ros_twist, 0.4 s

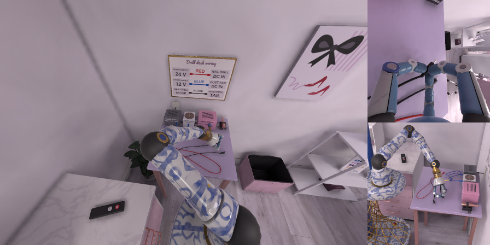R 528 -53 40, 29 -60 -74, -60 -72 35, 7, tips 0 -13 132, 7 4 129, -11 8 133. Base. Head 4 46. Camera 21 156 743, 70 4 -72, 6 -100 0

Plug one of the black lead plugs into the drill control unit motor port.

twist: {linear: {x: 0.035, y: 0.017, z: 0.018}, angular: {x: -0.29, y: -0.19, z: 0.59}}
gripper: {position: 0.000}
thumb: {thumb_x: 0.000, thumb_y: 0.000, thumb_z: 0.000}
index: {index_x: 0.000, index_y: 0.000, index_z: 0.000}
middle: {middle_x: -0.002, middle_y: 0.000, middle_z: 0.000}
cmd_vel: {linear: {x: 0.000, y: 0.000}, angular: {z: 0.000}}
head: {pan: 0.00, tilt: 0.00}
